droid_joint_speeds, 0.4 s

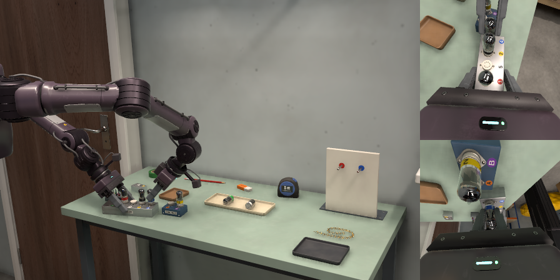R joints 90 60 -122 71 -61 51 -4, 449 -344 902, -18 63 -75, -96 -28 0, 20. L joints 79 -8 -119 77 -21 -12 -83, 418 -263 866, 18 -63 -76, -96 -28 0, 60. Torso joints 784. Camera -728 -1313 1489, 82 51 -26, 52 -85 -5

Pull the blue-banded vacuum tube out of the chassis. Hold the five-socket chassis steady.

[0.04, 0.00, -0.01, 0.00, -0.05, 0.01, -0.02, 1.00, 0.00, 0.00, 0.00, -0.02, -0.01, 0.01, 0.00, 0.55, -0.001]
